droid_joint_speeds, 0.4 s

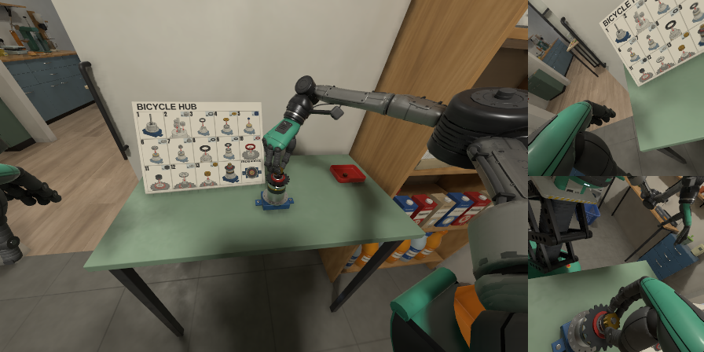R joints 120 53 -116 75 141 -88 -94, 509 -269 147, 0 -1 -100, -35 94 -1, 17, tips 14 28 124, 24 59 125, 7 61 125, -10 43 56, -22 42 51. L joints 60 58 -30 132 59 -101 51, 451 213 194, 0 0 -100, -100 0 0, 96, tips 15 12 123, 21 -106 124, 4 -106 125, -13 -107 122, -28 -104 102. Torso joints 230. Base. Camera 144 -37 444, 71 -36 -61, -41 -91 6

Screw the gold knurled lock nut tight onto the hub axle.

[0.49, 0.66, -0.32, 1.01, -0.83, 1.20, 2.25, 0.98, 0.000, 0.000, 0.000, 0.000, 0.000, 0.000, 0.000, 0.000, 0.000, 0.000, 0.000, 0.000, 0.000, 0.000, 0.000, -0.01, 0.00, 0.00, 0.00, 0.00, 0.00, 0.00, 0.00, 0.000, 0.000, 0.000, 0.000, 0.000, 0.000, 0.000, 0.000, 0.000, 0.000, 0.000, 0.000, 0.000, 0.000, 0.000, 0.002, 0.000, 0.000, 0.000]
